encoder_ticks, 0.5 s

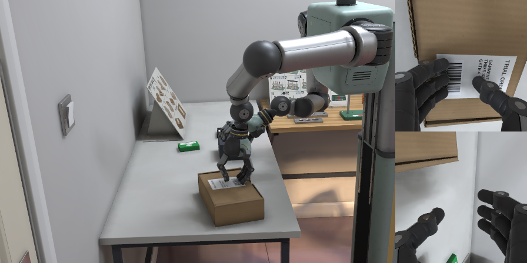R joints -12 20 -56 130 62 -39 -17, 440 -77 954, 86 9 -50, 50 5 87, 44, tips 0 -32 145, 23 31 146, 0 30 146, -23 30 147. L joints 93 20 -121 111 -62 -16 4, 453 90 894, 14 2 -99, 99 9 14, 31, tips 0 25 145, 23 -25 147, 0 -24 147, -23 -25 147. Torso joints 824. Base. Camera 689 1525 1598, -8 -94 -34, -99 10 -6
1908,2273,1407,3529,2756,1599,1856,44,0,-32,145,23,31,146,0,30,146,-23,30,147,3106,2277,677,3311,1341,1868,2092,31,0,25,145,23,-25,147,0,-24,147,-23,-25,147,824,0,0,2048

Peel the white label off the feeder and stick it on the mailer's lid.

1908,2270,1406,3527,2757,1601,1855,44,0,-32,145,23,30,146,0,30,146,-23,30,147,3107,2281,676,3313,1342,1868,2089,35,0,28,145,23,-27,147,0,-27,147,-23,-28,148,823,0,0,2048
